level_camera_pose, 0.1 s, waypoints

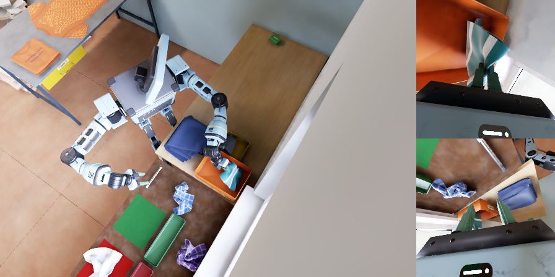R -431 1500 377, 51 82 25, -44 0 90, 50. L 75 1539 438, 47 83 -30, 70 -56 -45, 10. Base. Camera 1725, -3 92 39, 100 3 0
R392875344551582525456500590050 L519885360547583470570444455010 B500500500

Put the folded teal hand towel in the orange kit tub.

R392875344551583525456500590050 L516888361548583470569444455006 B500501500
